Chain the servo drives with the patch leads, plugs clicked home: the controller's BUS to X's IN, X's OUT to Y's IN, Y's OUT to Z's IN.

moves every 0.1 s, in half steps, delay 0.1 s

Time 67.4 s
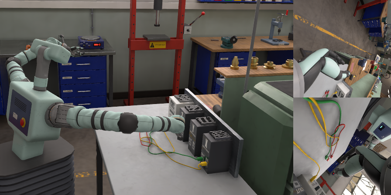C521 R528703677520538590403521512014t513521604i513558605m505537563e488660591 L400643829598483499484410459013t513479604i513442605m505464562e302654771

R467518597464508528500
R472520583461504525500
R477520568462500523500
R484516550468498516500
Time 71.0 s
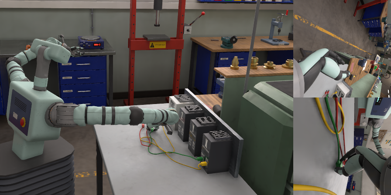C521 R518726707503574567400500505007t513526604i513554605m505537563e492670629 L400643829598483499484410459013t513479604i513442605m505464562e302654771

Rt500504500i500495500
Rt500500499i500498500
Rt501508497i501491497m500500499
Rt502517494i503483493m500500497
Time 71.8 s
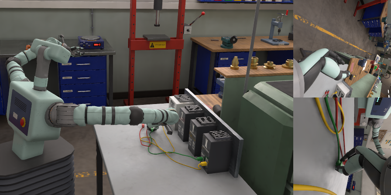C521 R518726707503574567400500505002t513529604i514549605m505537559e492670629 L400643829598483499484410459013t513479604i513442605m505464562e302654771

Rm500500497
hold
R498486496
R499472494500502500500m500500498
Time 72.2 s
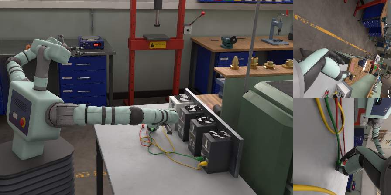C521 R519724707503574567400500505002t513529604i514549605m505537556e492669629 L400643829598483499484410459013t513479604i513442605m505464562e302654771

R500462485504512494500
R501454476508526488500
R505448461509536481500m500501498
R510448446508542473500e488444394
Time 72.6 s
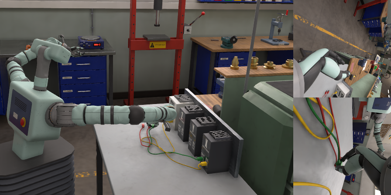C521 R521714701527569567404511527002t513529604i514549605m505538553e493661613 L400643829598483499484410459013t513479604i513442605m505464562e302654771

R514450431505542465500e476436397
R521454422499540461500e466446406
R527462415491536458500e463450422
R530472411485532459500
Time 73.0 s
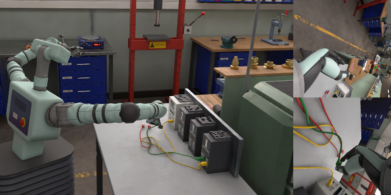C521 R526706685560558554421536550002t513529604i514549605m505538553e485648591 L400643829598483499484410459013t513479604i513442605m505464562e302654771

R533482414478528459500
R538490415470528460500
R538498416465530463500
R541504422460532467500
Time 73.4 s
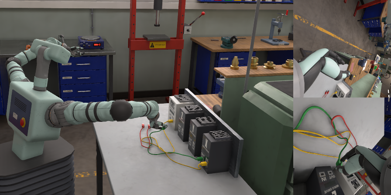C521 R534704666585545528447566553002t513529604i514549605m505538553e479643581 L400643829598483499484410459013t513479604i513442605m505464562e302654771

R540508431457534470500
R539512438455536471500
R536514448454538474500
R532518454456538478500e530490572
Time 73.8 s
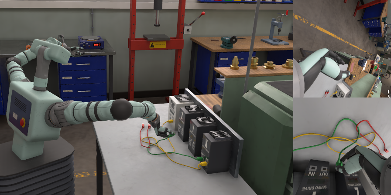C521 R543706651595529493476589538002t513529604i514549605m505538553e482643586 L400643829598483499484410459013t513479604i513442605m505464562e302654771

R529520462457540481500
R526520469458540483500
R521522478461538486500
R518518486469532489500
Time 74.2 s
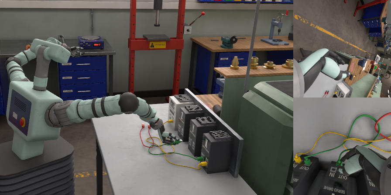C521 R549711643591510460494599513002t513529604i514549605m505538553e488642604 L400643829598483499484410459013t513479604i513442605m505464562e302654771

R511514491477526492500i504478490
R508514492482522494500
R511518491490512496500
R514522492
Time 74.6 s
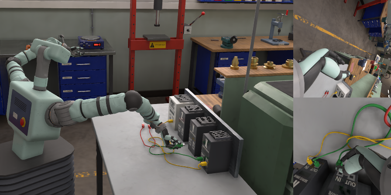C521 R552715641584500446500600500002t513529604i513550605m505538553e490646616 L400643829598483499484410459013t513479604i513442605m505464562e302654771

R508516494
R503508497
R501502497
hold
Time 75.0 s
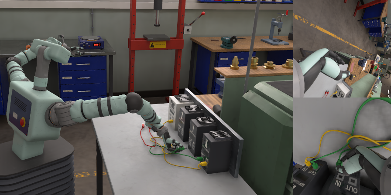C521 R553718641584500446500600500002t513529604i513550605m505538553e491648617 L400643829598483499484410459013t513479604i513442605m505464562e302654771

hold
R499498498
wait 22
R509496501
R519496503501498502500
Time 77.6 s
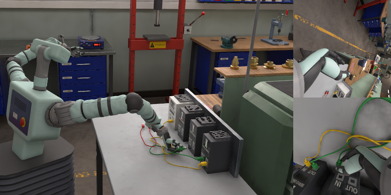C521 R555717641584500446500600500002t513529604i513550605m505538553e491648617 L400643829598483499484410459013t513479604i513442605m505464562e302654771

R522496501501496502500
R522496501500496500500
R520496502500496500500
R521496504501496502500
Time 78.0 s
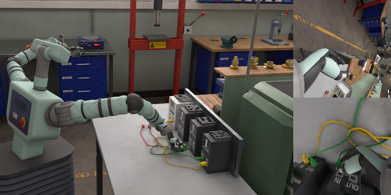C521 R559717642586501448499600500002t513529604i513550605m505538553e491650618 L400643829598483499484410459013t513479604i513442605m505464562e302654771

R517496504
R512498502500498500500
R508498499
R506498499
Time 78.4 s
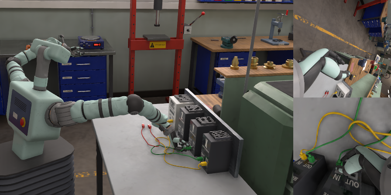C521 R562717643586502449498600500002t513529604i513550605m505538553e492651619 L400643829598483499484410459013t513479604i513442605m505464562e302654771

R504496500
hold
hold
R501498497
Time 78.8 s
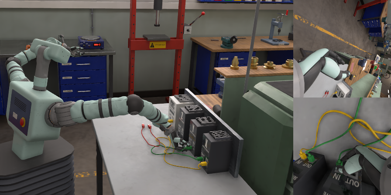C521 R563717643586502449498600500002t513530604i513550605m505538553e492651619 L400643829598483499484410459013t513479604i513442605m505464562e302654771

hold
hold
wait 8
R504496498
R506494499
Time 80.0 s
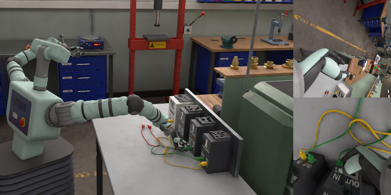C521 R563717643586502449498600500002t513530604i513550605m505538553e492652619 L400643829598483499484410459013t513479604i513442605m505464562e302654771

R511494500
R513496501
R513496501
R516496502
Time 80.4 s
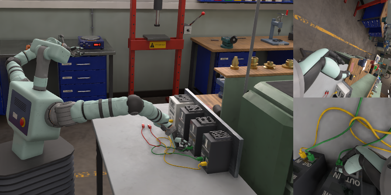C521 R564717644586502449498600500002t514530604i513550605m505538553e492652620 L399643829598483499484410459013t513479604i513442605m505464562e302654771

R519496503
R516496502
R513496501
hold
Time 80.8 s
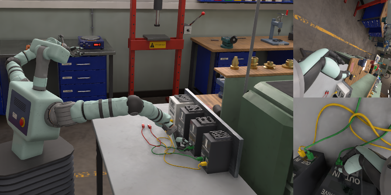C521 R566717644586502449498600500002t515530603i513550605m505538553e492653622 L399643829598482499484410459013t513479604i513442605m505464562e302654771

hold
R507496497
R500496496
Rt499515494i503483493m500500502
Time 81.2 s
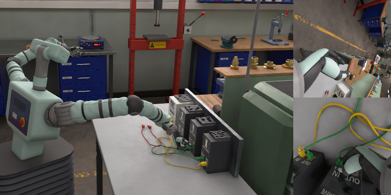C521 R566717644586502449498600500002t515530603i513550605m505538553e492653621 L399643829598483499484410459013t513479604i513442605m505464562e302654771

Rt498503499i501496498m500499503
Rt498494501i500504500m500499508
Rt497493501i500505500m500499505
Rt497492501i499505500m500500502
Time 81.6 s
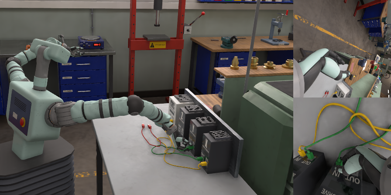C521 R566717644586502449498600500008t513525604i513555605m505537559e492653621 L400643829598483499484410459013t513479604i513442605m505464562e302654771

R498498496t499496500m500500502
Rt500499500i500501500
Ri500499500
Rm500500502
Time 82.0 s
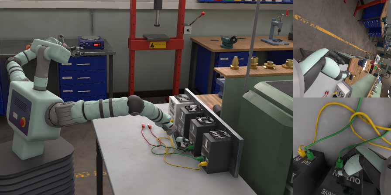C521 R566717644586501449498600500012t513522604i513556605m505536561e492653621 L400643829598483499484410459013t513479604i513442605m505464562e302654771

hold
hold
R482496508t500498500i500502500
R462490518
R446474525e493470509
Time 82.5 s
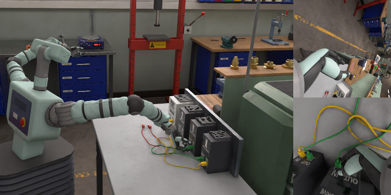C521 R562716646586502450498600500013t513521604i513557605m505537562e492651621 L400643829598483499484410459013t513479604i513442605m505464562e302654771

R436458529e489456509
R436440527502496506500
R442426527508492514500
R445430534515488524500
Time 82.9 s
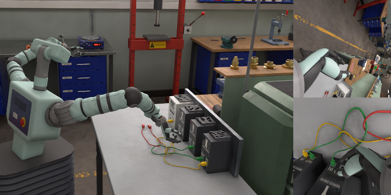C521 R547703654588510454491600505014t513521604i513558605m505537562e488640618 L400643829598483499484410459013t513479604i513442605m505464562e302654771

R448442546519482533500
R452462555522476541500
R455480563523474544500
R458492565526472546500
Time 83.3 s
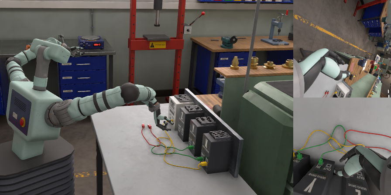C521 R537697666588539472464592515014t513521604i513558605m505537562e486635613 L400643829598483499484410459013t513479604i513442605m505464562e302654771

R459498567526472546500
R458500570526472546500
R457502573528472545500
R457506573528472547500
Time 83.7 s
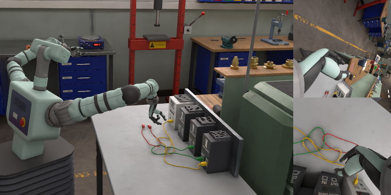C521 R528699683572569500432571520014t513521604i513558605m505537562e488639614 L400643829598483499484410459013t513479604i513442605m505464562e302654771

R456510571528470547500
R458512570528470545500
R462516568528472545500
R464520568528472545500
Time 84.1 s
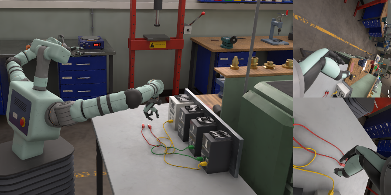C521 R517703700542587528409539513014t513520604i513558605m505537562e490647622 L400643829598483499484410459013t513479604i513442605m505464562e302654771

R467524562527472543500
R471526549523476540500
R477526538520480533500
R483522527517484525500
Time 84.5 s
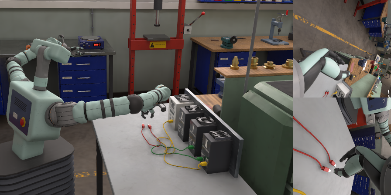C521 R510709713508588547400510499014t513521604i513558605m505537562e491658634 L400643829598483499484410459013t513479604i513442605m505464562e302654771

R489520520513488521500
R489522515507494512500
R488524514
R491518508
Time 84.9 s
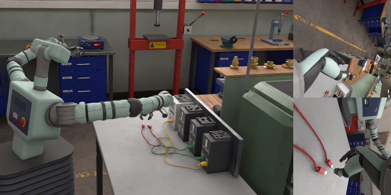C521 R508714718496585553400499494014t513521604i513558605m505537562e490665641 L400643829598483499484410459013t513479604i513442605m505464562e302654771

R494508502
R497502499
hold
hold
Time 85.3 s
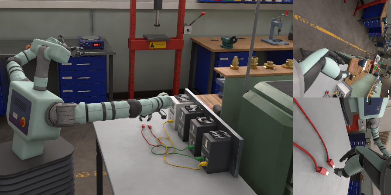C521 R507716718497585553400500494014t513521604i513558605m505537562e490666642 L400643829598483499484410459013t513479604i513442605m505464562e302654771

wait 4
R493508494497488499500
R491520493497478499500
R491532499498482501500
R493538503498492501500
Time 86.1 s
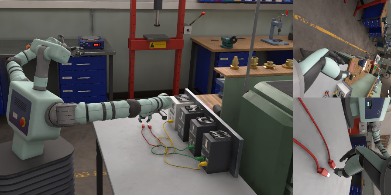C521 R506719718492586551401500484014t513521604i513558605m505537562e487668648 L400643829598483499484410459013t513479604i513442605m505464562e302654771

R494528502
R497514499
R497504497
hold
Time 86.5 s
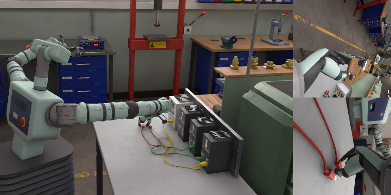C521 R505725719490586550402499482014t513521604i513558605m505537562e486671650 L400643829598483499484410459013t513479604i513442605m505464562e302654771

hold
Rt500503500i500498500
Rt500506500i500496500
Ri500496500
Rt500505500i500495500
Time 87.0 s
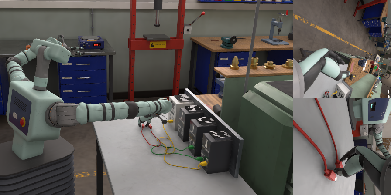C521 R505725719490586550402499482008t513525604i513555605m505537562e486671650 L400643829598483499484410459013t513479604i513442605m505464562e302654771

Rt500504500i500495500
Rt500504500i500495500
Rt500501500i500498500
Rt501508497i502491497m500500499
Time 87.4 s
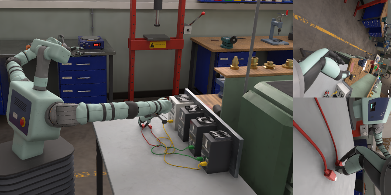C521 R505725719490586550402499482004t513528605i513552606m505537562e486671650 L400643829598483499484410459013t513479604i513442605m505464562e302654771

Rt502517493i503483493m500500497
Rt502524489i504478489
Ri504479490m500500497
Ri504478490m500500497
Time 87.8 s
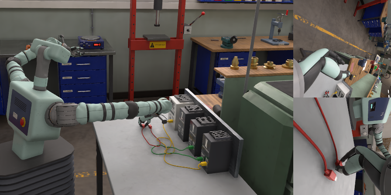C521 R505725719490586550402499482001t513529604i514550605m505537560e486671650 L400643829598483499484410459013t513479604i513442605m505464562e302654771

Rt503522491
Rm500500497
hold
hold
Rm500500498
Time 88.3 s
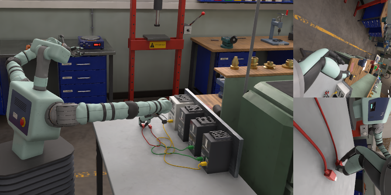C521 R505725719490586550402500482001t512530604i513550605m506537554e486671650 L400643829598483499484410459013t513479604i513442605m505464562e302654771

hold
hold
R496498495m500501498
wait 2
R499484492
